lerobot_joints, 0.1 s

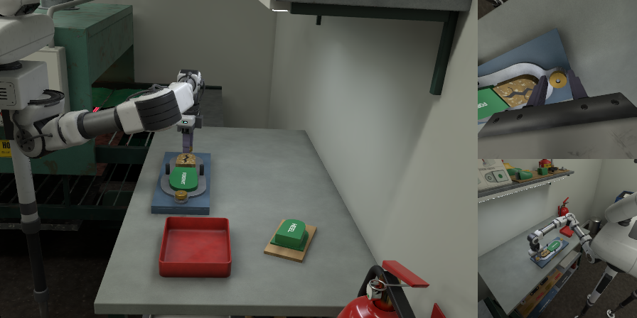R joints 26 108 -86 113 109 -87 96, 612 238 49, -1 -1 -100, 16 99 -1, 40. Torso joints 526. Base. Camera 685 -1203 607, 6 92 -38, 100 -4 5
{"j1.pos": 26.0, "j2.pos": 108.3, "j3.pos": -85.8, "j4.pos": 112.7, "j5.pos": 109.0, "j6.pos": -87.4, "j7.pos": 95.9, "grip.pos": 36, "t1.pos": 525.7, "forward.pos": 0.0, "left.pos": 0.0, "turn_left.pos": 0.0}

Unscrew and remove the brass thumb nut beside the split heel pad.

{"j1.pos": 26.1, "j2.pos": 108.4, "j3.pos": -85.8, "j4.pos": 113.1, "j5.pos": 108.8, "j6.pos": -87.0, "j7.pos": 125.6, "grip.pos": 36, "t1.pos": 526.6, "forward.pos": -0.1, "left.pos": -0.2, "turn_left.pos": 0.0}
